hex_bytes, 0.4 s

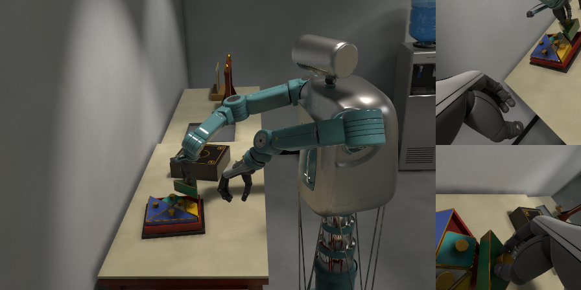R -177 887 1657, 1 100 0, -32 0 95, 16, tips 15 30 124, 21 60 126, 4 62 125. L 14 731 1233, 0 100 0, 97 0 -26, 28, tips 15 -25 124, 21 -68 125, 4 -68 125. Base. Camera 1032, -2 41 91, 100 6 0

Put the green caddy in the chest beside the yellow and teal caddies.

80F80586E7F0818857FB8800800800800800800800800800800800800800800800B65800800800800800800800800800800800800
